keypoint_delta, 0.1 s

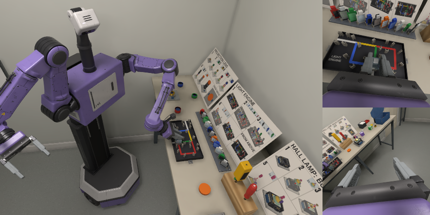R -428 675 395, 75 50 -44, -56 11 -82, 94. L 148 925 747, 76 63 12, 16 0 -99, 23. Base. Camera 1000, 3 69 73, 100 -5 0

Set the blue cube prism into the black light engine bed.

R500500500 L500501500502500495501500505 B500500500
